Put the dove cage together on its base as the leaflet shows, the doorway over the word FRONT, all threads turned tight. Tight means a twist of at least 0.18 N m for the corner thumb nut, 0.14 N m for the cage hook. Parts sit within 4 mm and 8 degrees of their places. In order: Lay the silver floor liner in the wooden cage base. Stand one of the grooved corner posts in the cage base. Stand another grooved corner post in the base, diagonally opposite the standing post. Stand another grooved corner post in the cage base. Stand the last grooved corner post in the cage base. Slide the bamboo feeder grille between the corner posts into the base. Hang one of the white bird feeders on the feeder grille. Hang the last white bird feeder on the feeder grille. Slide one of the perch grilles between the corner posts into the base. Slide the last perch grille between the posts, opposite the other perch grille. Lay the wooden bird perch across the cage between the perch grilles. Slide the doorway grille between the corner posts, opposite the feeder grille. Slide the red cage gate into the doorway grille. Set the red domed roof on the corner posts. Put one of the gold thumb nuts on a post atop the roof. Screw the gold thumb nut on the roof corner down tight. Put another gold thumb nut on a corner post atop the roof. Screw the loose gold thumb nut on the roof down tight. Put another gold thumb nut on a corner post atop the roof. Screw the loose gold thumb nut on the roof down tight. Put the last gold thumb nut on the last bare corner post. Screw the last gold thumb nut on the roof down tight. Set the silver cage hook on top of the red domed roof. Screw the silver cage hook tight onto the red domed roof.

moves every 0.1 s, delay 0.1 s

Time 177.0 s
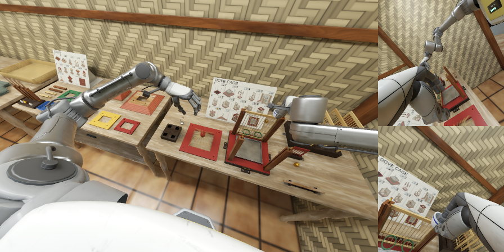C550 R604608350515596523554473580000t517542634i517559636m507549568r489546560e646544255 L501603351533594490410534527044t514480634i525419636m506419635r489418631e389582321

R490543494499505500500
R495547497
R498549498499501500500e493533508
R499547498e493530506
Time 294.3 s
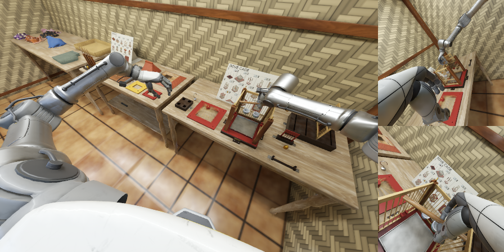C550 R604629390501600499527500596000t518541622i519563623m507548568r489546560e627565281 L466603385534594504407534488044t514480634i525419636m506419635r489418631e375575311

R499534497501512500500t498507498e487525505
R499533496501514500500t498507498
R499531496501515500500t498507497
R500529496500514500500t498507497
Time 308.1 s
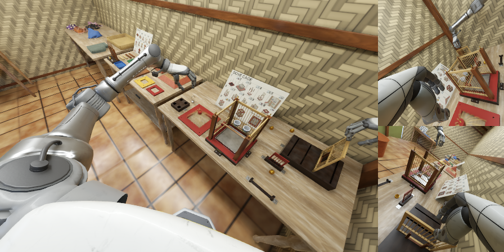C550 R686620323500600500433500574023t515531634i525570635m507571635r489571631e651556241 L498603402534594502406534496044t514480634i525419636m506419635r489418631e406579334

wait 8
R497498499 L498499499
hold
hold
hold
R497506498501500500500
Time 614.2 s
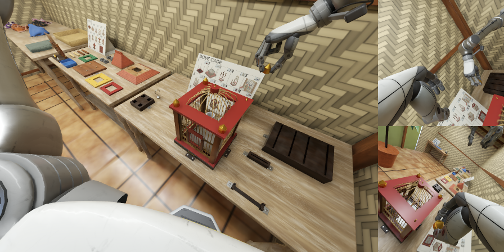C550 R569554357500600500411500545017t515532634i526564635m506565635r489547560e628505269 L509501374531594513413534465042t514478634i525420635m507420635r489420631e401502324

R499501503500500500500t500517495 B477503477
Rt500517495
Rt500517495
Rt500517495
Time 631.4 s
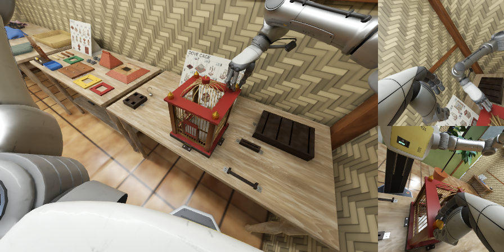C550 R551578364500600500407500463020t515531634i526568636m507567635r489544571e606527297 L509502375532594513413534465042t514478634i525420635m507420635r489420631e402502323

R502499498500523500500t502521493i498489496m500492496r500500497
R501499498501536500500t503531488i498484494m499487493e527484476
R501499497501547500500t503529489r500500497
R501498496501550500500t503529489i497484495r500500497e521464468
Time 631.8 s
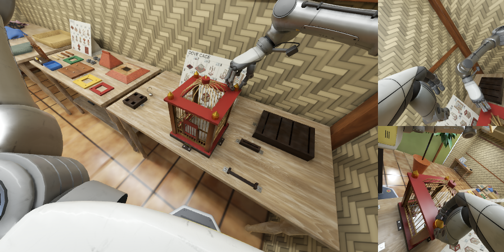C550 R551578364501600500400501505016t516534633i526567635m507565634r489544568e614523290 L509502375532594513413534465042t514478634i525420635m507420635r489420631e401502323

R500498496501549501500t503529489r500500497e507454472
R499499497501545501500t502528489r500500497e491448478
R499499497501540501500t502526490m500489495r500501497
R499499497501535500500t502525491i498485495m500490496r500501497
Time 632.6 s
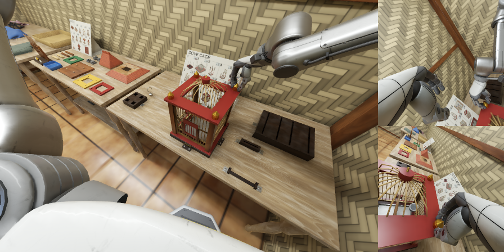C550 R551578364500600499469501595016t516534634i525567636m507565635r489545561e607488275 L509502375532594513413534465042t514478634i525420635m507420635r489420631e402502323

R498499498501547499500t501521493e474495515
R497498498501550499500t501521493
R497498498501549499500t501522492e452490519
R498498499500543499500t501522492
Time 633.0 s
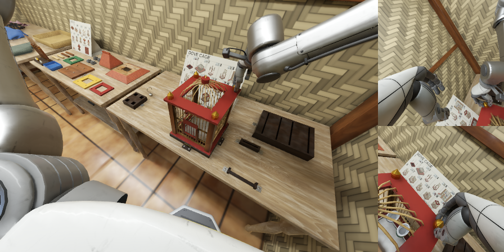C550 R551578364499600500538500593016t516534634i525568635m507565635r489547560e598485280 L509502375531594513413534465042t514478634i525420635m507420635r489420631e401502323

R498498499500534499500t501523492
R498498499500518499500t501523491i498486495
R498498499500506499500t501524491
Rt501523491m499490495
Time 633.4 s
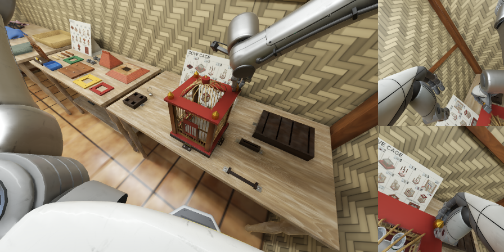C550 R551578363500600500571500570016t516534634i525568635m507566635r489547560e584483284 L509502375532594513413534465042t514478634i525420635m507420635r489420631e402502323

Rt501523491i498485495
R500499498500500500500t500523491
Rt500523491
Rt500523492
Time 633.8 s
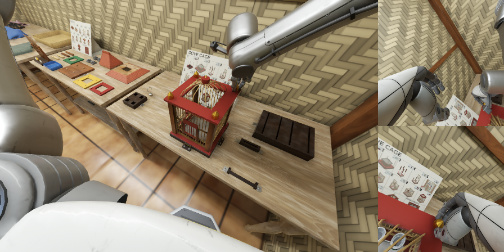C550 R551578363500600500571500570016t516535633i526568635m506565634r489547560e583483285 L509502375532594513413534465042t514478634i525420635m507420635r489420631e402502323

Rt500523492
Rt500519494i498488496m500492497
R499498499500499500500t500507498i499495499m500497499
R498498500500498500500t500500499i500501500m500501500
R498498499500496500500t500499500
R499498499500494500500i500501500
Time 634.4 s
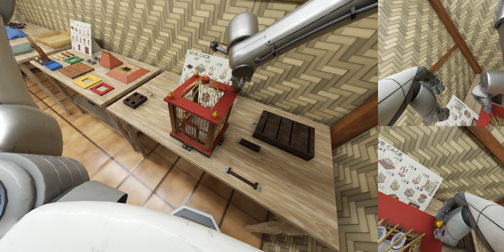C550 R550578364500600500570500571019t516533633i526569636m506567635r489547560e583483285 L509502375532594513413534465042t514478634i525420635m507420635r489420631e402502323

R500498499500488500500m500500499
R500496499500482500500t500498500i500502500m500501500
R501495498500470500500t499496499i500504499m500503499e530504489
R501495498501457501500m500503499e542508484
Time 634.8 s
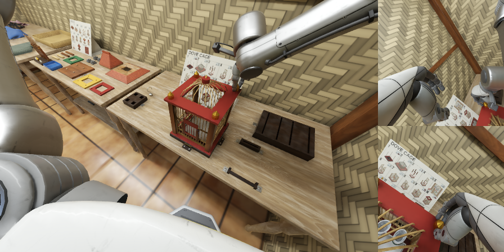C550 R550577364501600499552500585023t516532634i526571636m506570635r489547560e589483283 L509502375532594513413534465042t514478634i525420635m507420635r489420631e402502323

R502497498500451501500t500498500i500502500e544513484
R503499498500451501500r500499503
R502499499500456501500t500499501m500501501r500499505e524509491
R502499499500462502500m501501501r500499506
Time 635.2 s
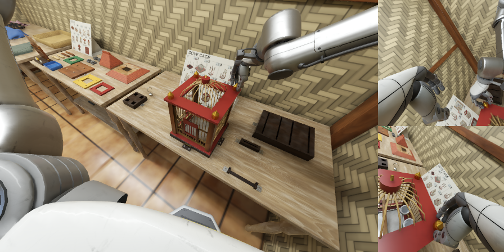C550 R550576364501600499484501599028t515529633i526574635m506572634r489546562e605487276 L509502375532594513413534465042t514478634i525420635m507420635r489420631e401502324

R501498500501466502500i499500500r500499506
R500498500501469501500r500498505
R501499499500468500500r500498504
R501500499499463500500
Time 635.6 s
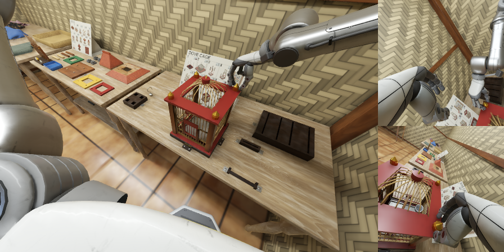C550 R551576364501600500438500578030t515528634i525574635m507573635r489544570e611491275 L509502375532594513413534465042t514478634i525420635m507420635r489420631e402502324

R502500499499458500500
R501500499499453500500e503555527
R500500498499451501500
R499501498499450501500e473538537
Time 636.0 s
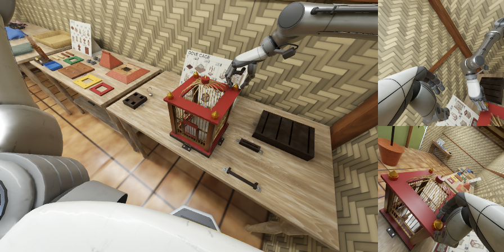C550 R551576364501600501403500524030t515528634i525574635m507573635r489543571e619514283 L509502375531594513413534465042t514478634i525420635m507420635r489420631e401502323

R499503499499454500500
R499504499499462499500
R500504498499475499500
R501502498499489499500
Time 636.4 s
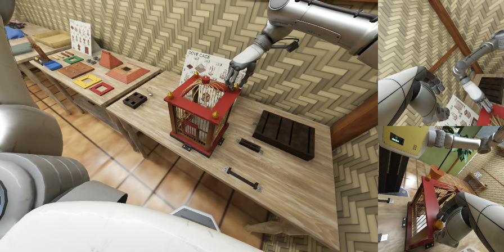C550 R551577364499600501407499463029t515528634i525574635m507573635r489543571e608526295 L509502375532594513413534465042t514478634i525420635m507420635r489420631e402502323

Rm500501500
hold
Rt500499500
Rt500503500i500496500m500497500
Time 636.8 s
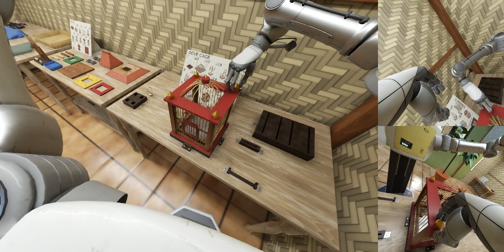C550 R551578364499600500409499459030t515528634i525574635m507573635r489543571e605528298 L509502374532594513413534465042t514478634i525420635m507420635r489420631e401502323

R500499499500501499500t501506500i500493500m500493500
R500499499500503499500t501509500i500495500m500496500
R500499498500505500500t501503500i500495500m500495500e500497500
R501499497500509500500t500500499i500499500m500499500
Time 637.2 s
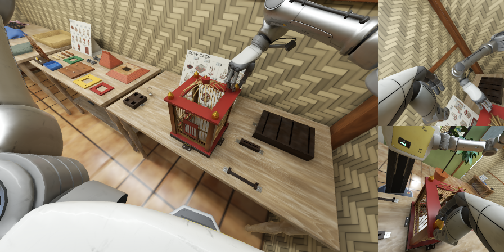C550 R551578364500600500408500461020t516532634i525569636m507569635r489543571e605528298 L509502375532594513413534465042t514478634i525420635m507420635r489420631e402502323

R501499498500515500500t501513496i499493498m499494498r500500498
R501499498501527500500t502525491i498488496m499489495r500500497
R501499498501540500500t503531488i498485494m499486493r500500497e529482474
R501499497501547501500t503529488r500500497
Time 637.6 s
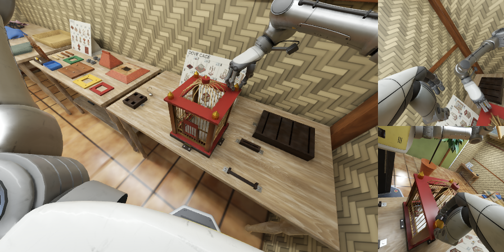C550 R551578364501600500400501493016t516534633i526567635m506566635r489543569e612524293 L509502375532594513413534465042t514478634i525420635m507420635r489420631e402502323

R501498497501549501500t503530488i497484494m500487494r500500497e517463470
R500498497501547501500t503529488r500500497
R499499498501544500500t503528488r500501497
R499499498501539500500t502528489i497485495r500501497e472443486
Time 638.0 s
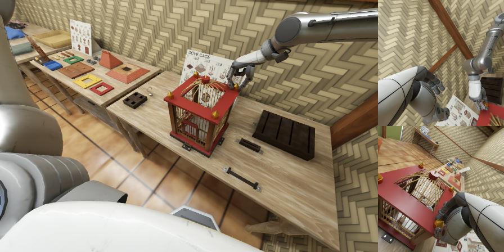C550 R551578364501600500420501560015t516535633i526567635m506566634r489544565e619508280 L509502375532594513413534465042t514478634i525420635m507420635r489420631e401502323

R499498498501534500500t502527490m500488495r500501497
R499498497500531500500t502525490e470465495
R499498497500530500500t502524491i497486495m500489495r500501498e490491500
R499499498501531500500t501523492
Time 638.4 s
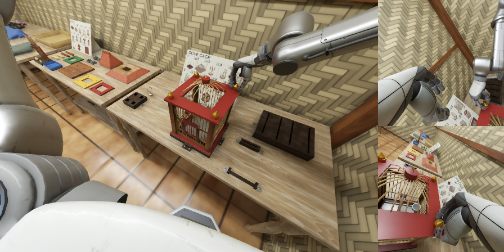C550 R551578364500600499459501591016t516535633i526567635m506566635r489545562e607487275 L509502375532594513413534465042t514478634i525420635m507420635r489420631e402502323

R499499498501538500500t501522492i497487495m500490495r500502499
R498499498500546500500t501521493m500490496e473494514
R498499499500549500500t501521493
R498498499500548499500t501522492e453490519
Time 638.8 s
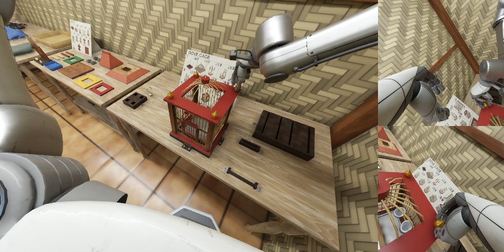C550 R550578364499600500519501598016t516535634i526567635m507566635r489547560e602486278 L509502375531594513413534465042t514478634i525420635m507420635r489420631e401502323

R498498499500542499500t501523492
R498498499500534499500t501523492
R499498499500520499500t501523491i497486495m500489495
Rt501523491
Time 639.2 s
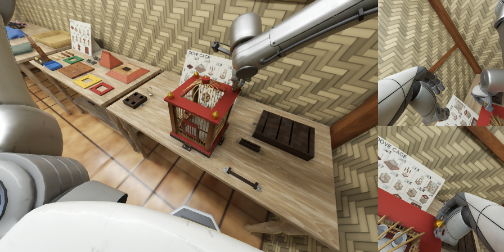C550 R551578364499600500569501572016t516535634i526567635m507567635r489547560e586483284 L509502375532594513413534465042t514478634i525420635m507420635r489420631e402502323

Rt501523491
R499498499t501523491
Rt501517494i498489496m500491496
R499498499500499500500t500506499i499496499m500497499
R499498499500498500500t500499500i500501500m500501500
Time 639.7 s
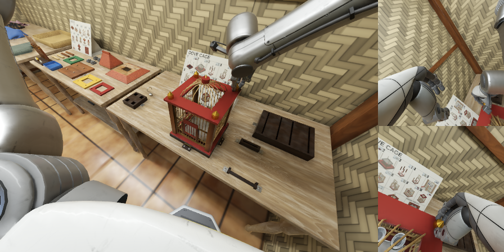C550 R550578364500600500571500570016t516535633i526567635m507567635r489547560e583483285 L509502375531594513413534465042t514478634i525420635m507420635r489420631e402502323

R499498499500496500500
R500498499500493500500t500499500i500501500m500501500
R500498499500488500500e509500497
R500496499500481500500t500497500i500503500m500502500
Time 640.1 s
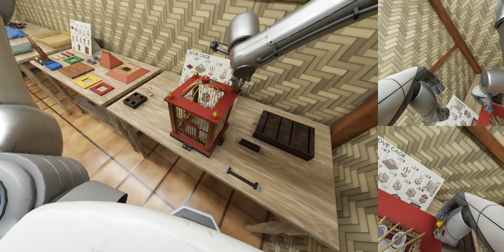C550 R550577364500600500567500574020t516533634i526570636m507569636r489547560e585483284 L509502375532594513413534465042t514478634i525420635m507420635r489420631e402502323

R501495498500468500500t499495500i500504500m500504499r500499503
R502495498500457501500m500504499r500497506e544510485
R503497498500451501500r500497507e544513484
R503499498501451501500m500501500r500498507
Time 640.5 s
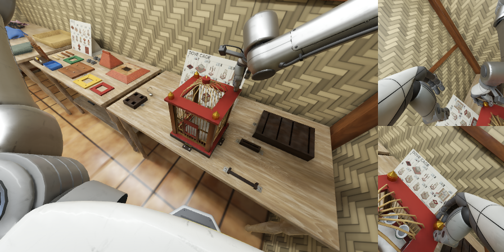C550 R550576364501600499527501596028t515529634i526573636m507573635r489545563e597484279 L509502375532594513413534465042t514478634i525420635m507420635r489420631e402502323

R502499499501456502500e523509491
R501499499500461502500r500500503e517511496
R500498499500466501500e518519502
R501499500500469501500
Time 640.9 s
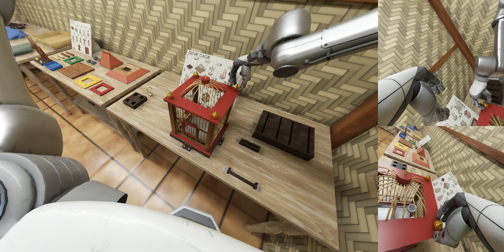C550 R550576364501600500461501592030t515528634i526574636m507574635r489543570e608488275 L509502375532594513413534465042t514478634i525420635m507420635r489420631e401502324

R501499500500467500500
R502500499500462500500
R502500498499457501500
R501499498499453501500e499552529
